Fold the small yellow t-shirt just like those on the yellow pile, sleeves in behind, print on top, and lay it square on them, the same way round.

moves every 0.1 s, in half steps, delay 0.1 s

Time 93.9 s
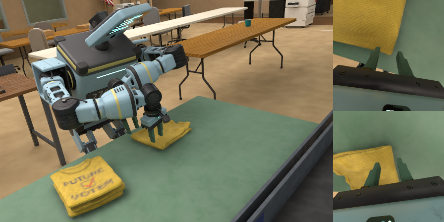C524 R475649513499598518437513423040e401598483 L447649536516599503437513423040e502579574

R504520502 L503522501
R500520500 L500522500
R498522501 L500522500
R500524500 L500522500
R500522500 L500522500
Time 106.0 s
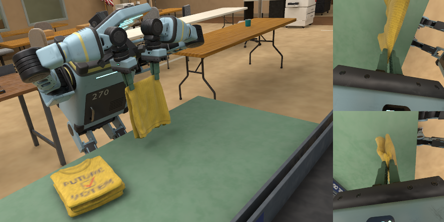C524 R454594522511599506429504570006e380552484 L479594547495599490428503570007e527564609

R487500506501516502500e480468513 L499500491500516500500
R492498505500510500500 L501500494500510500500
hold
hold
L500500500
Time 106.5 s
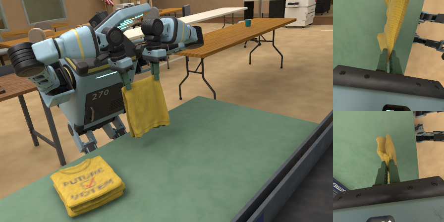C524 R451594523512599505437503577006e377547485 L479594545494599491437503578007e526565608

hold
hold
hold
hold
hold
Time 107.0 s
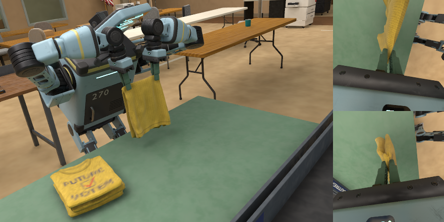C524 R451594523512599505437503577006e377547485 L479594545494599491437503578007e526565608

hold
hold
hold
hold
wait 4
B499498500
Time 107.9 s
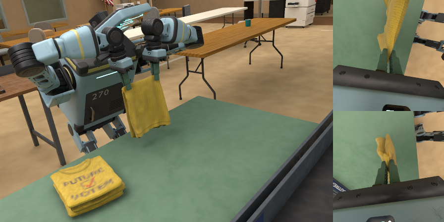C524 R451594523511599505437503577006e377547485 L479594545494599491437503578007e526565608

B499494499
B498490498
B496486498
B495483498
B494480497
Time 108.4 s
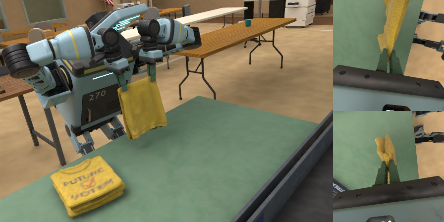C524 R447594521511599505437503578006e373547484 L475594543494599491437503578007e523565605

B493476496
B493473496
B492471496
B491468495
B491466495
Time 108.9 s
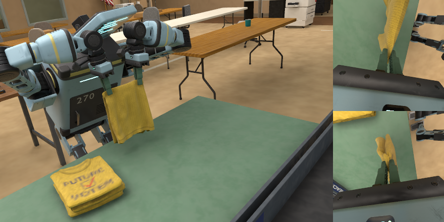C524 R432594513512599505438503579006e359547478 L460594535494599491439503579007e510565597

B490465495
B490464494
B490463494
B490462494
B490462494
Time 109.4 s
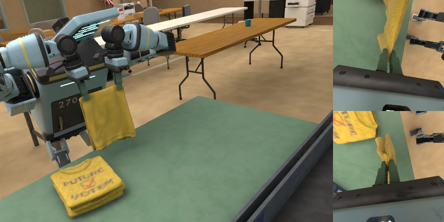C524 R411594503512599505440503580006e338547469 L439594524494599491440503580007e491565585

B490463495
B490464495
B490466495
R500500500 B491468495
B491469495
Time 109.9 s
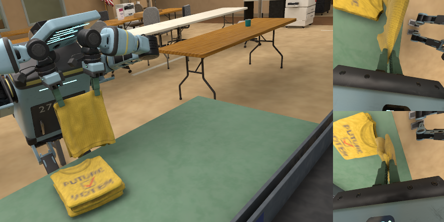C524 R390594493512599504442503581006e316547461 L419594514494599491442503581007e472565574

B492471495
B493474496
B494477497
B495481497
B496484497
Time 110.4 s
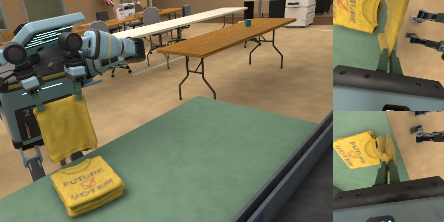C524 R375594486512599504443503582006e299547455 L404594506494599492443503582007e457565565

B496488498
B497492499
B499496500
hold
hold
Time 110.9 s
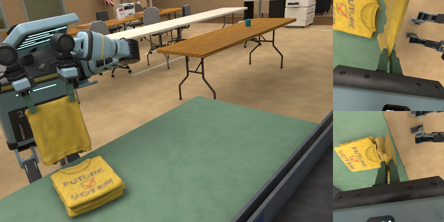C524 R370594484512599504443503582006e293547453 L399594504494599492444503583007e451565562

hold
hold
hold
hold
hold
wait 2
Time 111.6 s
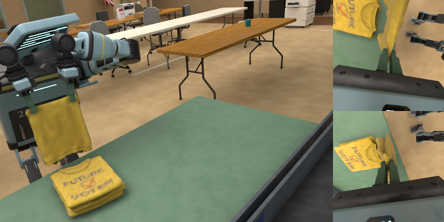C524 R370594484512599504443503582006e293547453 L399594504493599492444503583007e452565562

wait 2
R500506500 L500506500
R500510500 L502510499
R502514499 L502514499
R502516499e498498501 L502516499
R502518499e498494504 L502518499
R502516499e498496501 L503518501
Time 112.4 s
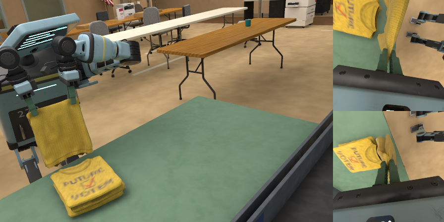C524 R370597484512599504443503582006e293548452 L399597504494599491444503582007e452567562

R500516500 L503516501
R500514500 L502512499
hold
hold
hold
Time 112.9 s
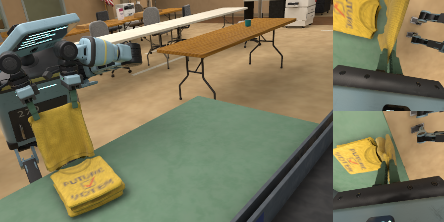C524 R370601484512599504443503582006e293548452 L400601504494599492444503582007e453569562

hold
L500500500
hold
B501500500
B510500500
B525498500
B539497500
B548497500
B548497500
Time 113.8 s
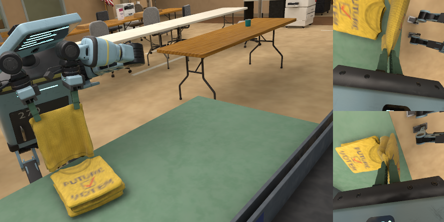C524 R375600476512599504443504582006e298548444 L405600496494599491444504582007e458569555

B540497500
B525498500
hold
hold
hold
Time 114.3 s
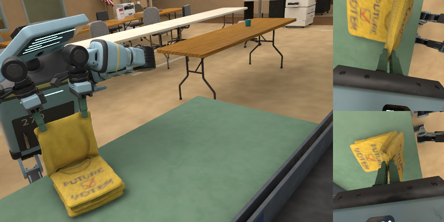C524 R386601460512599505443503582006e309548429 L416601480493599492444503583007e468569540

R500500500
hold
hold
hold
hold
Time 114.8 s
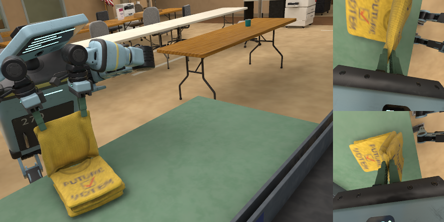C524 R386601461512599504443503582006e308548430 L415601481494599492444503582007e468569540

hold
hold
hold
R504504495 L504504495
R509506487 L507506489
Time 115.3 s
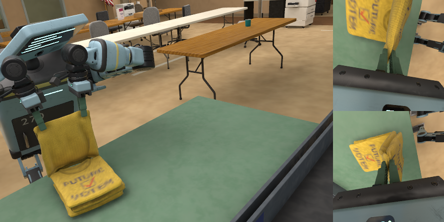C524 R386601461512599504443503582006e308548430 L415601481494599492444503582007e468569540

R511508484 L509508485
R511510484 L511510484501502502500
R511510484503502501500 L513510483
R513510483 L514510482
R513512480 L513510480
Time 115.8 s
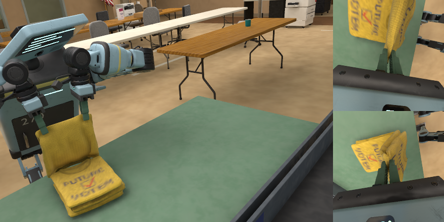C524 R388603457512599505444502583006e310550429 L418603477493599492444502583007e468571539

R515512479 L515512479501500502500
R515512479501500502500 L516512476
R516512476 L516514476
R516514476501500502500 L516514476503500501500
R517516478 L517516478
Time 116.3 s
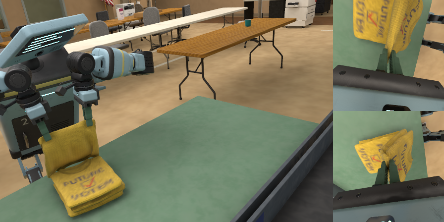C524 R392606452511599506444501583006e312553428 L421606472492599493444501583007e467573537

R517518478503502501500 L515518479503502501500
R515522479 L515520479
R514524477504500502500 L514524477502500503500
R515524479504500502500 L515526479504500502500
R515526479504500502500 L515526479504500502500
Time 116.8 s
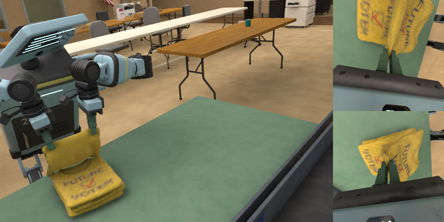C524 R397612445509599509444498583006e316557427 L426612465490599496444498583007e466576533

R515526479504500502500 L513526480504500502500
R513526480 L513526480504500502500
R513526480504502502500 L515526479504500502500
R515528479 L515526479502500503500
R516528480504500502500 L513526480502500503500
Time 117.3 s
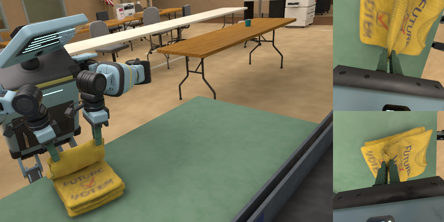C524 R400619439507599512444494583006e320563426 L430619459488599500444493583007e464580529

R513526483505500504500 L513528483504500502500
R511526484505500504500 L511528484504502502500
R511528484504500502500 L510528482504502502500
R511528484504500502500 L511528484505500504500
R509528485504500502500 L510526486505500504500
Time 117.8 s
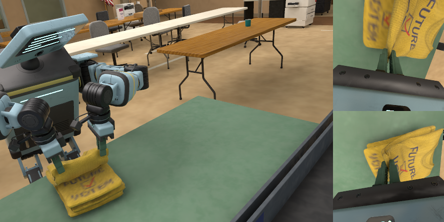C524 R404627434504599517444488582006e325568426 L434627454485599503445489583007e461584525

R510526486504500502500 L508526486504500502500
R509524487504500502500 L508524486504500502500
R509524487504502502500 L509524487504500502500
R509524487502502503500 L509522487504500502500
R509522487502500503500 L509520487
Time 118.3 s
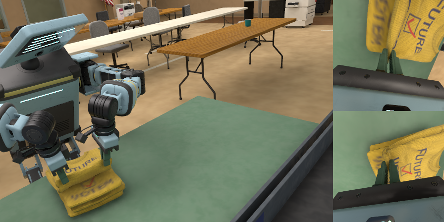C524 R406633430502598520444484582006e330574426 L436633450482598507445484582007e457588521

R508520490504500502500 L508520490503500501500
R506518491 L506518491504500502500
R506516491501500502500 L505516490
R506514491501500502500 L505514492501500502500
R504510495 L505510497
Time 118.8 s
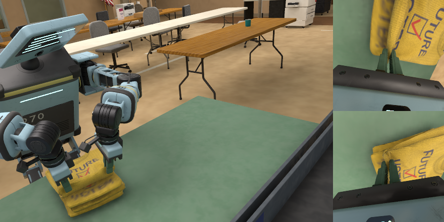C524 R409639427499597523445480581006e334578427 L438639447480597511445480581007e454590518

L502504499
R500500500500500500500
hold
hold
R501500497 L502500496
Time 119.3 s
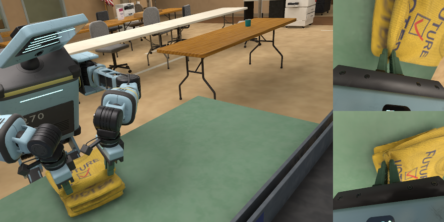C524 R409640427499597524445480581006e335579427 L438640447480597511445480581007e453591517

R502500496 L504500495
R504502495501500502500 L504502495503500501500
R506504494 L504502495
R505504492 L505502492
R505502492 L505502492
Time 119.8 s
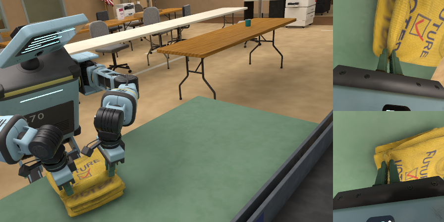C524 R410641425498597524445479581006e336579428 L439641445479597512445478581007e451591516

R505504492502500499500 L505504492
R506504491 L506504491
R506504491 L506504491
R506502494501500502500 L505502492501500502500
R504502495 L504502495
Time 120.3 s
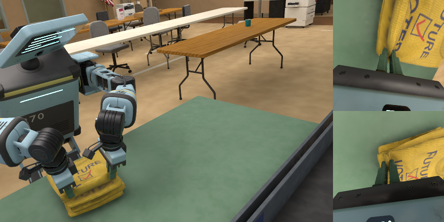C524 R411642423498597525445478581006e338581429 L441642443479597512445478581007e449591513

R504502495 L502502496
hold
hold
L502500499
hold
hold
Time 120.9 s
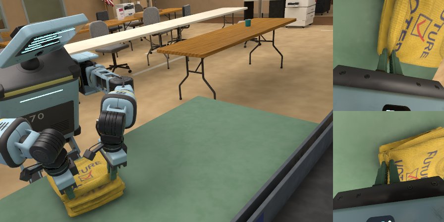C524 R412642423498597526445477581006e340581430 L441642442479597513445478581007e447591512

hold
R502500496499500498521 L502498496500500500520
R505498492 L505498492499500498500
R506496491497500499500 L505498492
R504498495 L504498495497500499500
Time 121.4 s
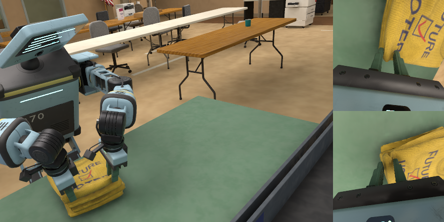C524 R412642422498597525445478581024e340581430 L442642442479597512445478581024e446591512

R502496496 L502496496
R502496496 L502494496
R502492496499500498500 L501492497499500498500
R501490497496500498500 L501490497498500497500
R502486496495500496500 L503488498496500498500
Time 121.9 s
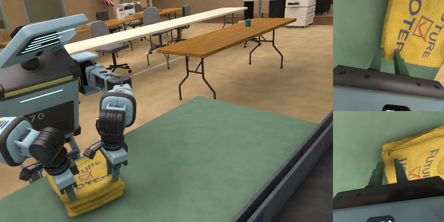C524 R413640420499597523445480581027e341581431 L442640440480597510445480581027e445590511

R502486496 L503486498496500498500
R503484498496500498500 L502482496496500498500
R502480499496500498500 L501480497496500498500
R500476500495500496500 L502476499495500496500
R500472500492500495500 L500474500492500495500
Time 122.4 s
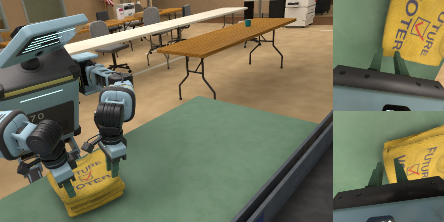C524 R414635420502598519444485582027e339578430 L443635440483598507444485582027e447587512

R498468501492500495500 L499470503492500495500
R498470501494500494500 L499470503492500495500
R499482503 L498480501
hold
hold
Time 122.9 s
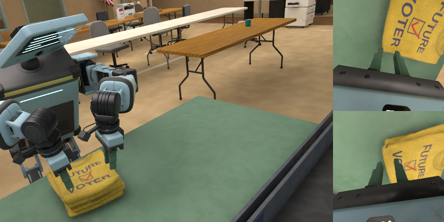C524 R413629420506599514444491582027e335573429 L443628440486599501444491582027e451584516

hold
R498488501496500498540 L500488504498500497540
R495474503493500497540e486474500 L502476511494500494540
R491470508493500497540 L504474521495500496540
R487474513496498500540 L505480530499500498540
